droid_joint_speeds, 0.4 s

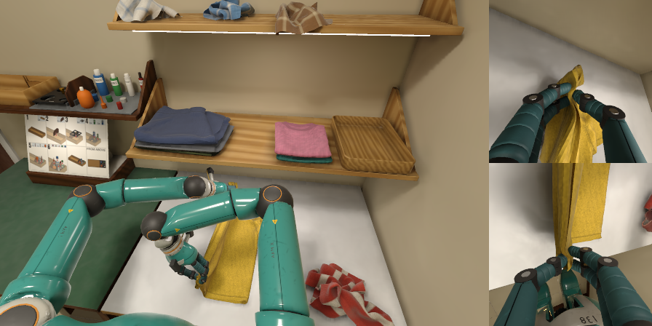R joints 128 28 -85 109 -73 99 18, 339 -1 886, -1 -37 -93, 0 -93 37, 0, tips 0 -11 145, 12 4 147, -12 4 146. L joints 113 45 -81 90 -127 53 5, 687 -25 910, 67 -32 -67, 0 -91 42, 0, tips 0 11 146, 12 -6 148, -12 -6 147. Torso joints 384. Base. Camera -28 -193 1601, 79 11 -60, 14 -99 -1

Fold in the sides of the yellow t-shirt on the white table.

[0.00, -0.30, -0.08, -0.32, -0.01, 0.06, -0.03, 1.00, 0.000, 0.000, 0.000, 0.000, 0.000, 0.000, 0.000, 0.000, 0.000, -0.10, 0.23, -0.02, 0.11, 0.05, -0.21, -0.04, 1.00, 0.000, 0.000, 0.000, 0.000, 0.000, 0.000, 0.000, 0.000, 0.000, 0.000, 0.000, 0.000, 0.000]
